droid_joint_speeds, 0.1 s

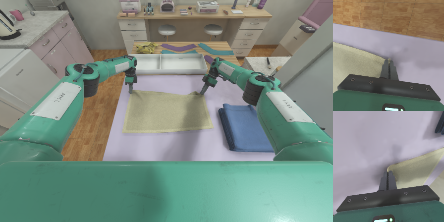R joints 73 19 -97 26 -62 89 -92, 717 -263 844, -36 35 -86, -93 -14 33, 3. L joints 79 11 -118 29 110 -88 -72, 724 259 846, -34 13 -93, 94 4 -34, 3. Torso joints 708. Base. Head 0 56. Camera 129 -1 1486, 55 0 -83, 0 -100 0

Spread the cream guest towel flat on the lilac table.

[0.02, 0.12, 0.00, 0.26, -0.01, -0.06, 0.12, 1.00, 0.01, 0.01, 0.00, 0.03, 0.00, 0.00, 0.02, 1.00, 0.000, 0.000, 0.000, 0.00, 0.00, 0.00]
